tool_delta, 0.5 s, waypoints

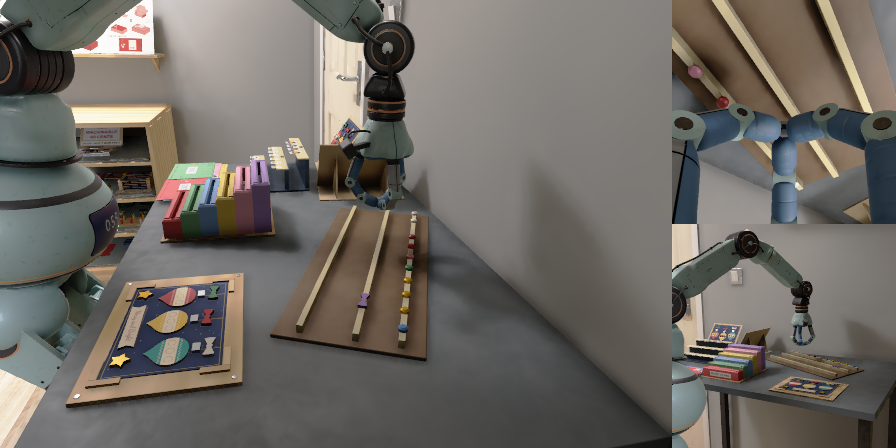R 81 257 668, 0 100 0, -30 0 95, 6, tips 0 -11 132, 10 5 132, -9 6 132. Base. Camera 336, 1 40 92, 100 -2 0

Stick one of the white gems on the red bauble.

R617474501500501504494t500506496i494496496m505496495 B500500500
